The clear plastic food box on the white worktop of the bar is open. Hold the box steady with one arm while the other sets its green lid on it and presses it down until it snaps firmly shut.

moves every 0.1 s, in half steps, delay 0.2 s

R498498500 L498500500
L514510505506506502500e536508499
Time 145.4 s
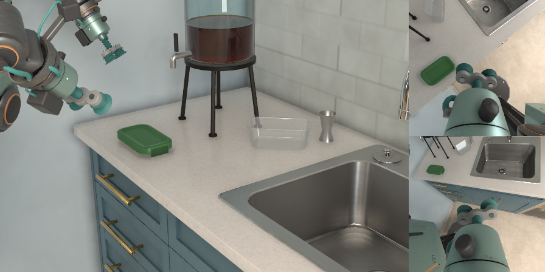C522 R457573466544565562584495446040e394546369 L449590592554582482468500405040e404514538

L537528513518514507500e580520498
R504502500 L563546522531520514500e605532485
L580556528543526521500e614548470
L586558530546528525500e613562460
L590556530548530527500e599564461
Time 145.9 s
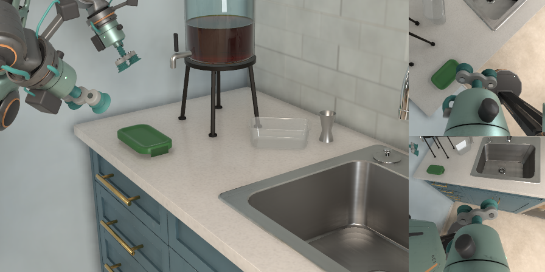C522 R457573466544565562584495446040e394546369 L458597595546588490457512411040e418518537

L594554533543534523500
L598552535535538514500
L602552537526540508500
L604552539518540503500
L604548539514540501500e561552548
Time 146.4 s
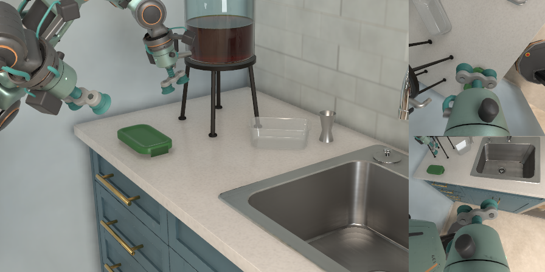C522 R457573466544565562584495446040e394546369 L481610603528595513430529434040e444534531

L606544537514542501500e557554552
L606540537510542501500e548550563
L608538538506542500500e542550581
L608536540504542504500e537554595
L606534539503542510500e530562610
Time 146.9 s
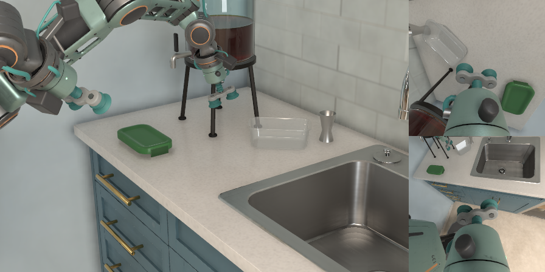C522 R457573466544565562584495446040e394546369 L512624614529595514409532473040e460548546

L598532535503540512500e522572620
L586530530505534514500e509578623
L568524525507528511500
L547520519506520506500
L527514514504512502500
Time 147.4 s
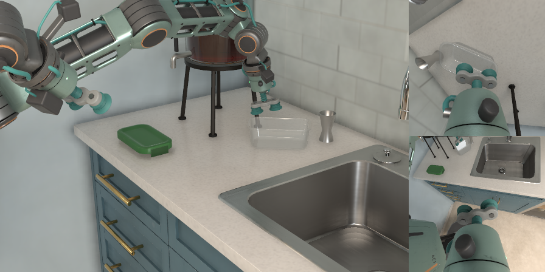C522 R457573466544565562584495446040e394546369 L536633622521597508402521505040e467567576

hold
hold
hold
hold
hold
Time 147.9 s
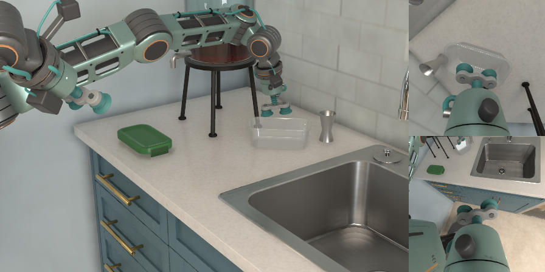C522 R457573466544565562584495446040e394546369 L543636625519598509403517516040e466577588

L504514504
L505530508
L505548508
L504558506500498500500
L504562504
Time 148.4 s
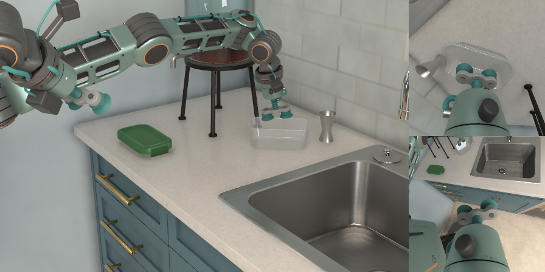C522 R457573466544565562584495446040e394546369 L544640626519598509403517516040e467580589

L504560502500498500460
L502552502e506540506
L504540502
L504528502
L502516502
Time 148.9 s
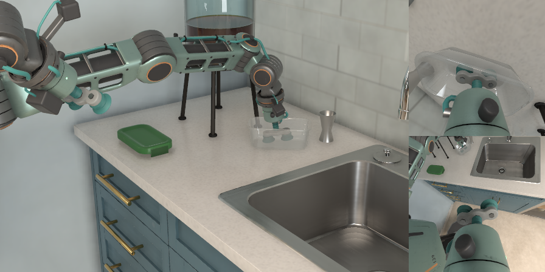C522 R457573466544565562584495446040e394546369 L545656627518598509402517514000e468590590

L502508500
hold
hold
L502504502
R502504506 L500500500
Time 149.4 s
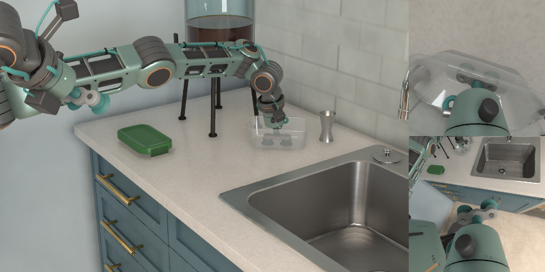C522 R457573466544565562584495446040e395546369 L545658627518598509402517514000e468594591

R503520520502500500500 L491480489
R505540538504498498500 L478458476502498500500
R508560551504498498500 L459450455500478502500
R510572561506498498500 L440456440496456504500
R511578569508498499500 L429468431496442504500
